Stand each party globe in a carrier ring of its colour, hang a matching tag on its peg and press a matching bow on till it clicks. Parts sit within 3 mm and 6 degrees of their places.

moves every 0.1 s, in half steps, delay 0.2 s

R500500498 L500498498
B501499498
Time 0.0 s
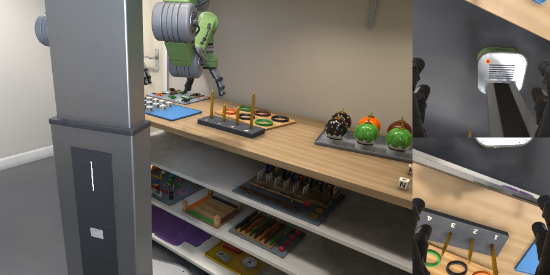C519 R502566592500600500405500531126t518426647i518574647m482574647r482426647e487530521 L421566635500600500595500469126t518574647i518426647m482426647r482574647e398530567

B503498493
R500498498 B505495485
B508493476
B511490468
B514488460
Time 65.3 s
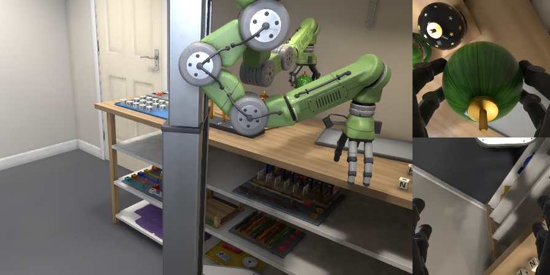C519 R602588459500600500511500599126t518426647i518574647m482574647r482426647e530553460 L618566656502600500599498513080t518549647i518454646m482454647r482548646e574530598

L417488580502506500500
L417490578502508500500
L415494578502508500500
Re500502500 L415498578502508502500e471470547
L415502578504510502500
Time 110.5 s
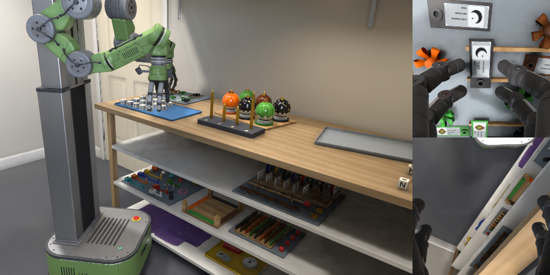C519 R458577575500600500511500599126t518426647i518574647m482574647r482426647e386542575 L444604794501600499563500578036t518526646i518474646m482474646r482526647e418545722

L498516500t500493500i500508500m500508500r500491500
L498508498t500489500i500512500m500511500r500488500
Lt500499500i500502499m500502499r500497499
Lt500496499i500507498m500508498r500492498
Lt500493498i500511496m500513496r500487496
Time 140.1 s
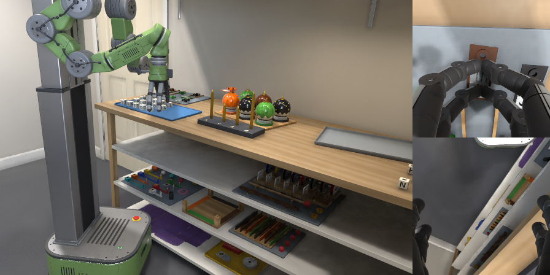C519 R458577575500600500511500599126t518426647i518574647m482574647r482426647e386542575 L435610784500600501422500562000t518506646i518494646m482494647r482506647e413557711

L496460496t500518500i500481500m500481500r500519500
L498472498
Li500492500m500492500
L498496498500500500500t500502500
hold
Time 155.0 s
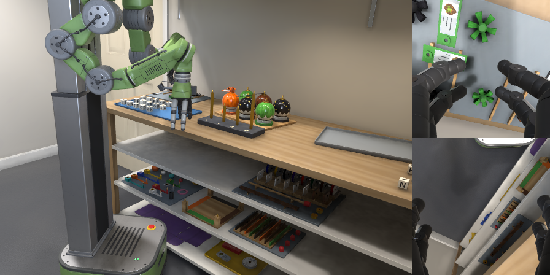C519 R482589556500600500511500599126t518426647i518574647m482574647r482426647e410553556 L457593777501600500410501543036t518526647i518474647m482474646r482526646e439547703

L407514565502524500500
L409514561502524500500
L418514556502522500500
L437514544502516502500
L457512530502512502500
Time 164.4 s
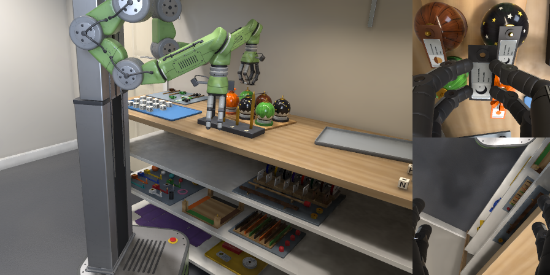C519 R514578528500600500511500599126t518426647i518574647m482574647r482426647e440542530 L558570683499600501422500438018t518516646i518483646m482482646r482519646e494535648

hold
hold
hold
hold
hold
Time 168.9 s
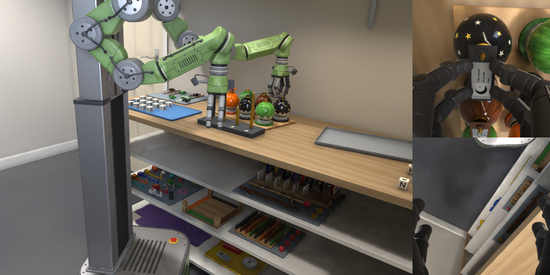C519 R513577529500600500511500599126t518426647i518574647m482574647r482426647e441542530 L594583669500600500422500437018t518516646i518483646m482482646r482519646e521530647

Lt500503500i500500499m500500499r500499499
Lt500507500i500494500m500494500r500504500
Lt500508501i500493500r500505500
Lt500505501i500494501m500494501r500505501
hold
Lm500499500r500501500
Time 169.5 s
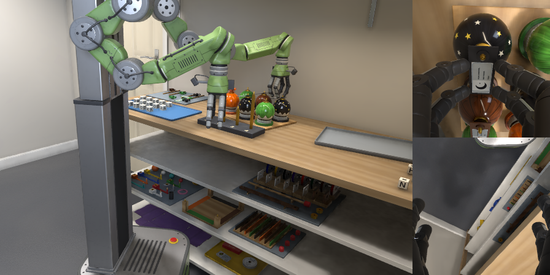C519 R513577529500600500511500599126t518426647i518574647m482574647r482426647e441542530 L594583669500600500422500437030t518523646i518477646m482478646r482522646e521530647

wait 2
L487482509t500502500i500498500m500498500r500502500
L472468521500498500500
L447464541500496500500
L428470557500496500500
L415478565500496500500
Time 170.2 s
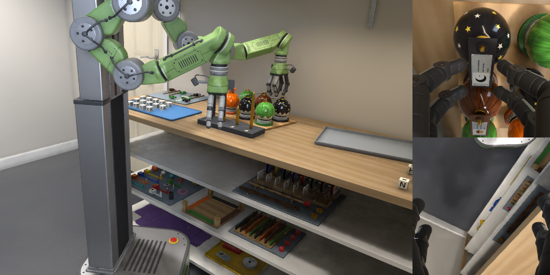C519 R513577529500600500511500599126t518426647i518574647m482574647r482426647e441542530 L592580671500600500423500436035t518526647i518475647m482475646r482525647e519530648

L412484569500496502500
L412488571500496502500
L414490571500496502500
L412496571502496502500
L410502571502496502500
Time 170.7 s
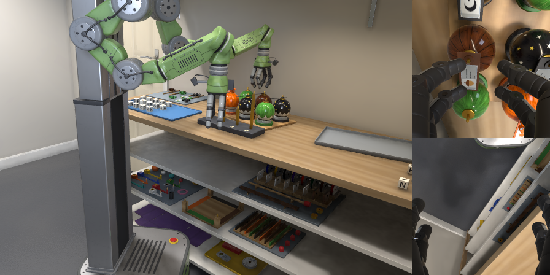C519 R513577529500600500511500599126t518426647i518574647m482574647r482426647e441542530 L572575688501600500425500434036t518526647i518474647m482474646r482526647e506533653

L410510571500494502500
L412516569500494502500
L412520569
L414520567502496502500
L414520567
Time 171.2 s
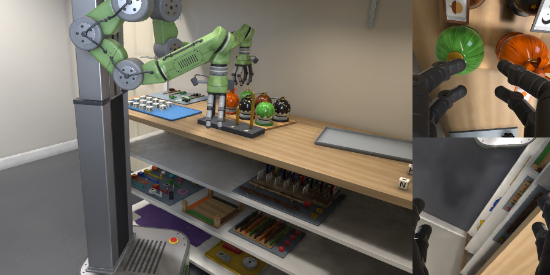C519 R513577529500600500511500599126t518426647i518574647m482574647r482426647e441542530 L550576706500600500428500430036t518526647i518474647m482474646r482526647e493535659

L414522569500496502500
L414522569500494500500
L414520569
L412520567502496500500
L412518567502496502500
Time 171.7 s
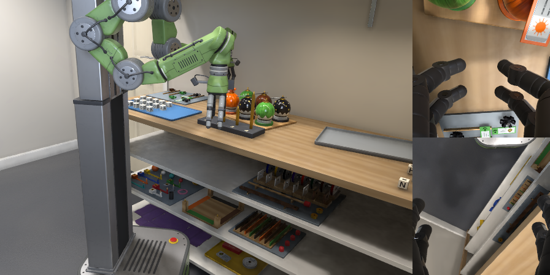C519 R513577529500600500511500599126t518426647i518574647m482574647r482426647e441542530 L528582725500600500431500428036t518526647i518474647m482474646r482526647e484539665

L414518567502496502500
L414520567502496500500
L414522567502494500500
L412520567
L414520569502496500500
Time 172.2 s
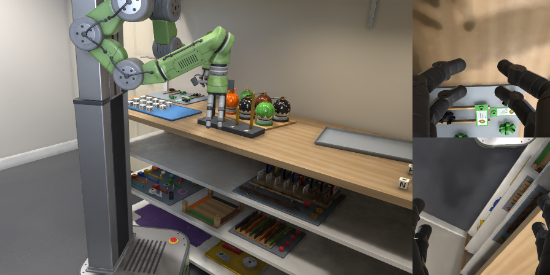C519 R513577529500600500511500599126t518426647i518574647m482574647r482426647e441542530 L506588743499600500433500426036t518526647i518474647m482474646r482526647e477540673

L414520567502496500500
L419520564502496500500
L428518557502496500500
L443516544502496500500
L461514530
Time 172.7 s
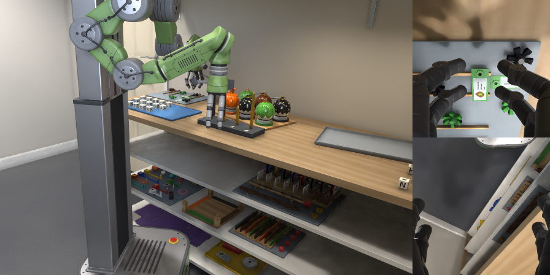C519 R513577529500600500511500599126t518426647i518574647m482574647r482426647e441542530 L487594759499600500436499423036t518526647i518474647m482474646r482526647e469537686

L480508514
hold
hold
hold
hold
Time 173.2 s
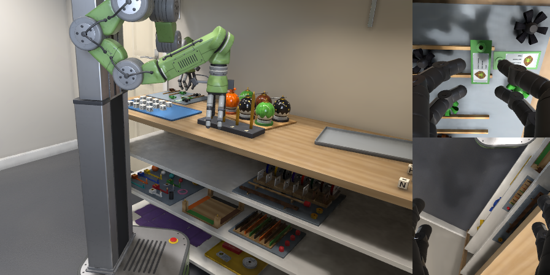C519 R513577529500600500511500599126t518426647i518574647m482574647r482426647e441542530 L476598768499600500438500422036t518526647i518474647m482474646r482526647e466534691

hold
L500498498
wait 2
L500514498
L498530500
L498542500
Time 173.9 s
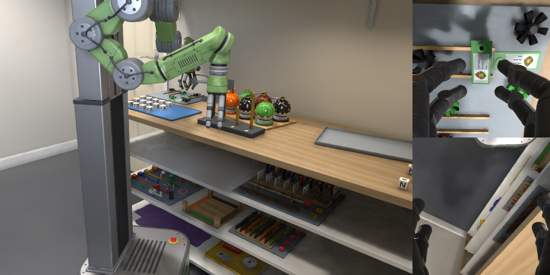C519 R513577529500600500511500599126t518426647i518574647m482574647r482426647e441542530 L476597768499600501438500422036t518526647i518474647m482474646r482526647e466535691

L498544500
L498540498
L498528498t500497500i500503500m500502500r500497500
L498518498t500491500i500509500m500508500r500492500
L498510498t500493500i500506500m500506500r500494500
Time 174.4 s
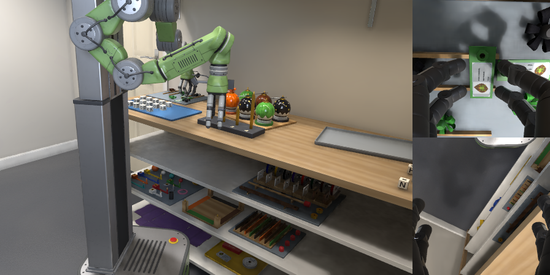C519 R513577529500600500511500599126t518426647i518574647m482574647r482426647e441542530 L476608769499600500438500422036t518526647i518474647m482474646r482526647e466537692

Lt500496498i500507498m500507498r500493498
L498502496t500492497i500513496m500512496r500488496
Lt500491497i500515495m500513496r500486495
hold
hold
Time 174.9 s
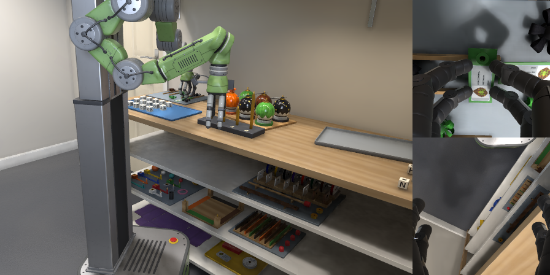C519 R513577529500600500511500599126t518426647i518574647m482574647r482426647e441542530 L476610769499600501438500422018t518516645i518482646m482482646r482519646e466537692

hold
L509480489
L520460478
L544444460500504500500
L562444442500506500500
L578446432500508500500
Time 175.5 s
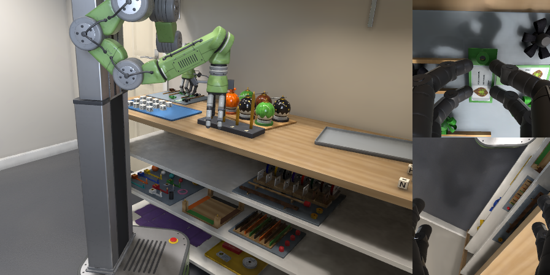C519 R513577529500600500511500599126t518426647i518574647m482574647r482426647e441542530 L479605766499600501437500422018t518516646i518483646m482482646r482519646e467538690

L582452428498508500500
L584454426498508500500
L584456428498508500500
L582456428498508500500
L584454426498508500500
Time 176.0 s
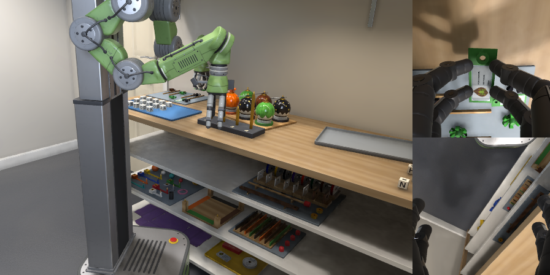C519 R513577529500600500511500599126t518426647i518574647m482574647r482426647e441542530 L497593750499600501433501426018t518516646i518483646m482482646r482519646e473542677

L584454426498508500500
L584454428498508500500
L582454426498508500500
L582454428498506500500
L580456430498506498500
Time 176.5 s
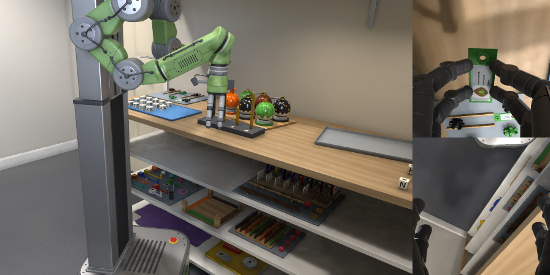C519 R513577529500600500511500599126t518426647i518574647m482574647r482426647e441542530 L519582732499600501428500431018t518516646i518483646m482482646r482519646e481540668

L576458432498508498500
L567462439
L558468448498506500500
L542478460
L529486471
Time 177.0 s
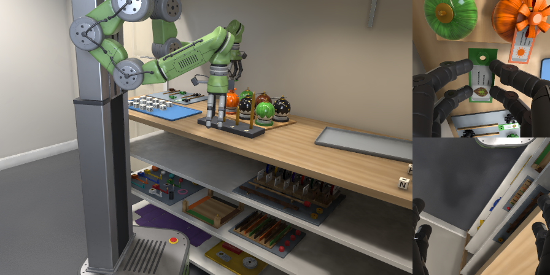C519 R513577529500600500511500599126t518426647i518574647m482574647r482426647e441542530 L540571714500600501424500436018t518516646i518483646m482482646r482519646e489535662

L514496485500502498500
L503502494
L498506498
L498506498
Le493460493
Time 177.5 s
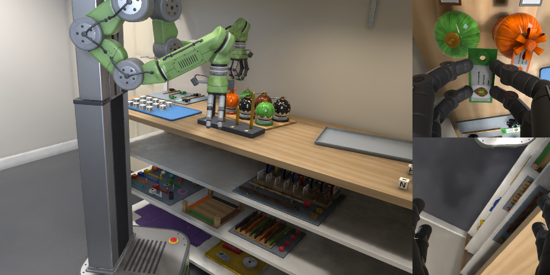C519 R513577529500600500511500599126t518426647i518574647m482574647r482426647e441542530 L546569709500600500422500438018t518516646i518483646m482482646r482519646e492533660

hold
hold
L496498500
hold
L494498499
Le491456493
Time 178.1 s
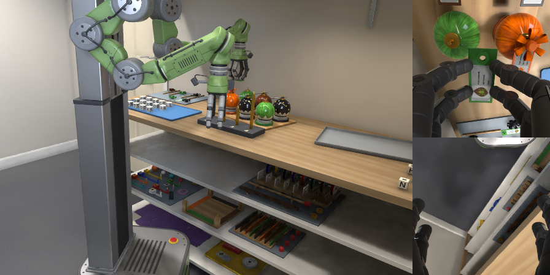C519 R513577529500600500511500599126t518426647i518574647m482574647r482426647e441542530 L546570709500600500422500437018t518516646i518483646m482482646r482519646e492534660

hold
Le493454493
Le493454493
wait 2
L512498505
L527498513500498500500e524486517
L534504518e528482519
L534514520e526488517
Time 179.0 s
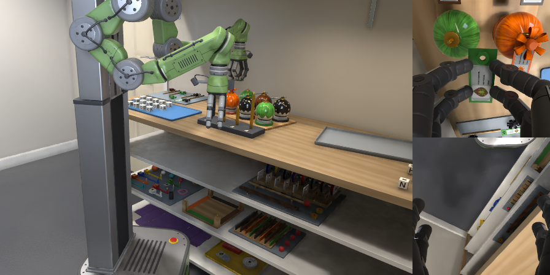C519 R513577529500600500511500599126t518426647i518574647m482574647r482426647e441542530 L547570709500600500422500437018t518516646i518483646m482482646r482519646e493534660

L529526515
L523532512
L515524508
L510514505
L504508500
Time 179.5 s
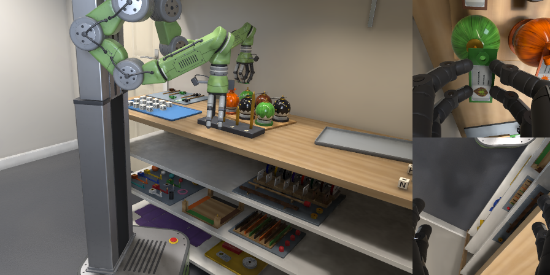C519 R513577529500600500511500599126t518426647i518574647m482574647r482426647e441542530 L555575714499600500422499437018t518516646i518483646m482482646r482519646e499532665

L502508500
L500510498
L498514498
L496518498
L496520498
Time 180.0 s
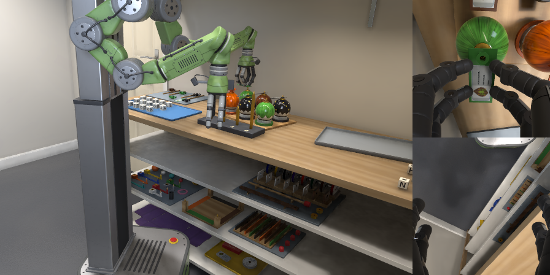C519 R513577529500600500511500599126t518426647i518574647m482574647r482426647e441542530 L557579715500600500422500437018t518516646i518483646m482482646r482519646e500534666

L498514498
hold
hold
hold
hold
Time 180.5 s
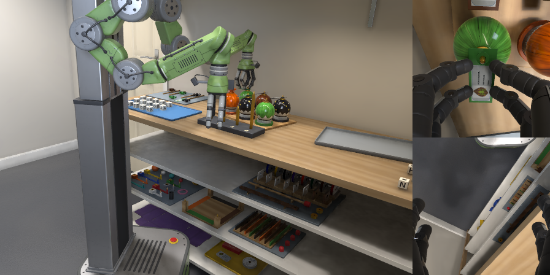C519 R513577529500600500511500599126t518426647i518574647m482574647r482426647e441542530 L557583715500600500423500437018t518516646i518483646m482482646r482519646e500536665

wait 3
Lt500494498i500511496m500510496r500488496
Lt500500499i500504498m500504498r500495498
Lt500505501i500496500m500497500r500502500
Lt500507501i500493501m500494501r500505500
Lt500507501i500493501m500493501r500506500
Lm500496501r500504501
Lt500501500
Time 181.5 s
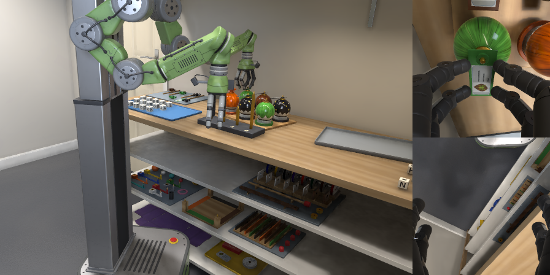C519 R513577529500600500511500599126t518426647i518574647m482574647r482426647e441542530 L557583715500600500423500437028t518522646i518478646m482479646r482522646e500536665

hold
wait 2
L490480503500504500500i500501500r500499500
L475466509500508500500
L447470523500520500500
L422488534500532500500
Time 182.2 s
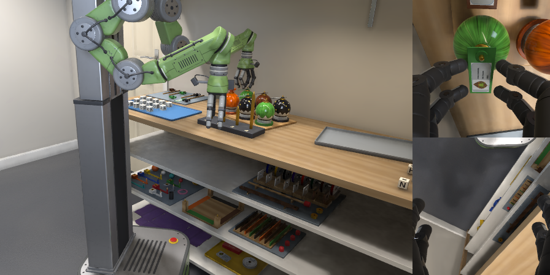C519 R513577529500600500511500599126t518426647i518574647m482574647r482426647e441542530 L556581715500600500421500438032t518524647i518476646m482476647r482524647e500536665

L409502541500538500500
L407512542500538500500
L407518542500540502500
L407520542500540502500
L409522543502540502500e457502506
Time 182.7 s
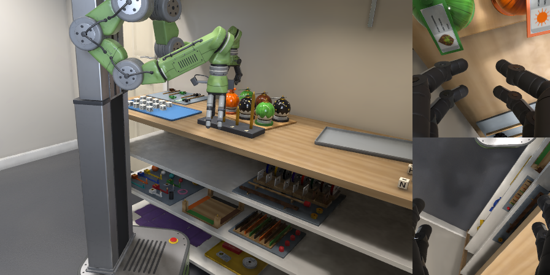C519 R513577529500600500511500599126t518426647i518574647m482574647r482426647e441542530 L536580725501600500407501463032t518524647i518477646m482476647r482524647e490536667

Re500502500 L407524542502540500500e459500506
L407522542500540500500
L405522542500538500500
L405522542502538502500
L407524542502540502500
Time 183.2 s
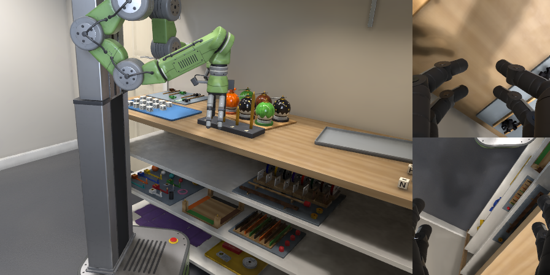C519 R513577529500600500511500599126t518426647i518574647m482574647r482426647e441542530 L513586736501600500400501499032t518524647i518477646m482476647r482524647e479537668

L407522542500540502500
L407522542500540500500
L407522542502540500500
L409522541502540500500
L413522539502536500500
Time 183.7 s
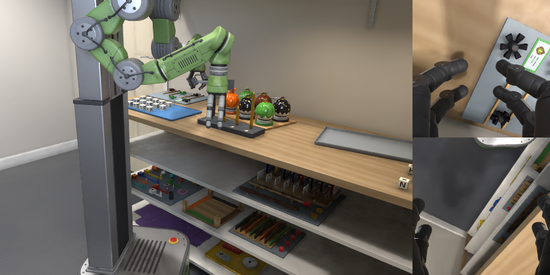C519 R513577529500600500511500599126t518426647i518574647m482574647r482426647e441542530 L489593748501600500406501533032t518524647i518477646m482476647r482524647e470537673

L420522536502532500500
L439518528502526500500
L458514518502518502500
L479508508502510502500
hold
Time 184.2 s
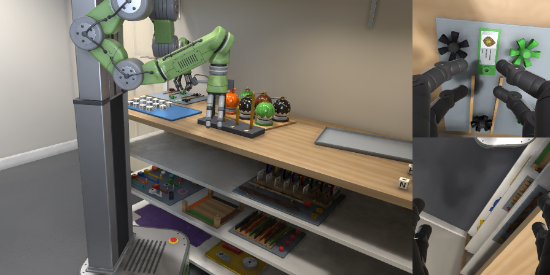C519 R513577529500600500511500599126t518426647i518574647m482574647r482426647e441542530 L470598758501600500419501559032t518524647i518477646m482476647r482524647e462536680

L500498498
hold
hold
hold
hold
L500500498
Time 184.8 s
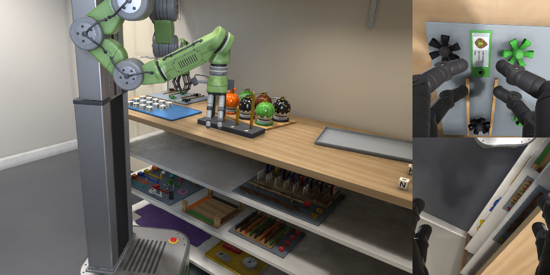C519 R513577529500600500511500599126t518426647i518574647m482574647r482426647e441542530 L468599758500600501421500561032t518524647i518477646m482476647r482524647e461536681

hold
L500498498
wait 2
L493512491
L488526483500498500500
L486540478
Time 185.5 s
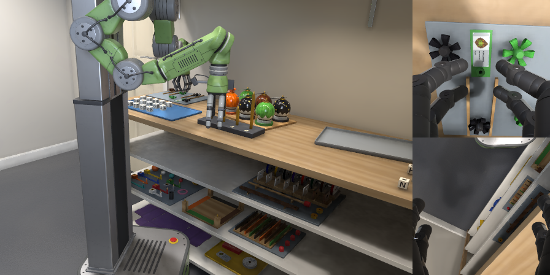C519 R513577529500600500511500599126t518426647i518574647m482574647r482426647e441542530 L468599758500600501421500561032t518524647i518477646m482476647r482524647e461536681

L488546481
L491542489
L496534496t500497500i500502500m500503500r500496500
L500518500t500492500i500505500m500506500r500494500
L500510498t500495500r500494500
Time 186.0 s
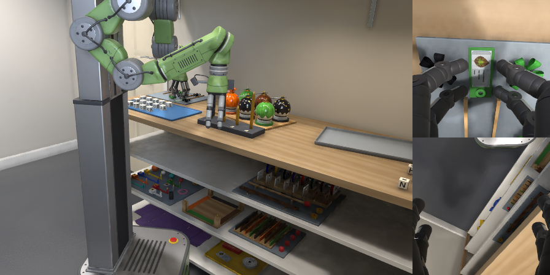C519 R513577529500600500511500599126t518426647i518574647m482574647r482426647e441542530 L465609755500600500420500560032t518524647i518477646m482476647r482524647e460541677

Lt500495500i500505500m500506500r500494500
L498502496t500496500i500505500m500506500r500495500
Li500505500
Lt500498499i500504499m500505498r500494498
Lt500495497i500509496m500510495r500489495
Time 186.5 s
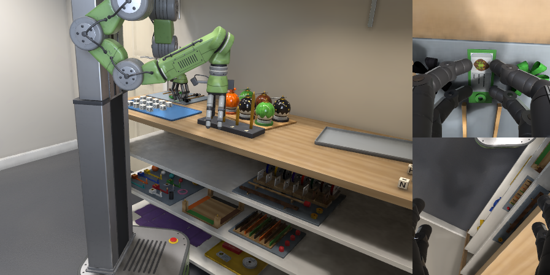C519 R513577529500600500511500599126t518426647i518574647m482574647r482426647e441542530 L466611755500600501420499560018t518516647i518482647m482482647r482518648e460542678

Lt500492496i500513494m500515494r500484493
L500500496
L507482489498504500500
L520462478498508500500
L540446462500518500500
L560444446500528500500
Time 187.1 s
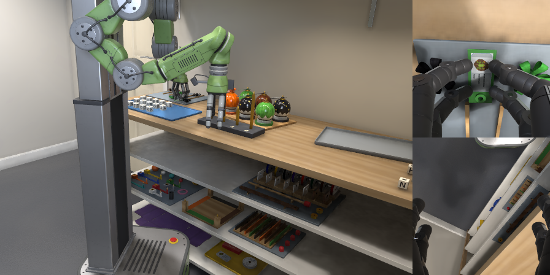C519 R513577529500600500511500599126t518426647i518574647m482574647r482426647e441542530 L467610754500600500421500562018t518515646i518482646m482482647r482518647e460542677

L573446435500534500500
L578448430500536500500
L580452430498536500500
L580454430498536500500
L580454430498536500500
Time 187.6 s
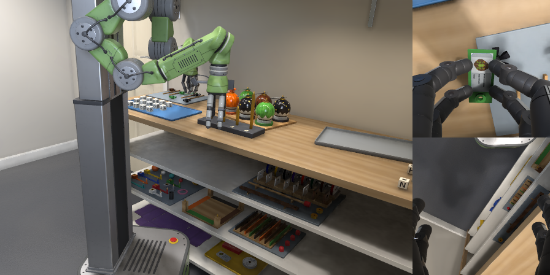C519 R513577529500600500511500599126t518426647i518574647m482574647r482426647e441542530 L483596739500600501440499580018t518515646i518482646m482482647r482518647e465541665

L580454430498536500500
L580452430498536500500
L580454428498536500500
L580454428498536500500e519488476
L580454430498536500500e522494482
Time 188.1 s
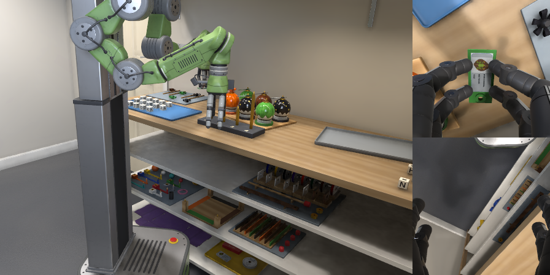C519 R513577529500600500511500599126t518426647i518574647m482574647r482426647e441542530 L502586723500600501465499594018t518515646i518482646m482482647r482518647e469537654

L580454430498536500500e524494484
L578456430498536500500e526488487
L578460428498538500500e526486487
Re500502500 L575466421498538500500e524486482
L568482413498538500500e517494476
